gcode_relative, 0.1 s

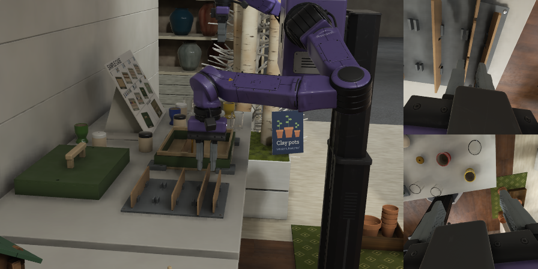R 340 -421 321, 0 0 -100, 0 -100 0, 94. L 324 435 84, 0 0 -100, -100 3 0, 22. Base. Camera 222 1701 533, 9 -96 -28, -100 -10 2

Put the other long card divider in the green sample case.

T2 G91 G1 X1.2 Y-0.6 Z-9.3
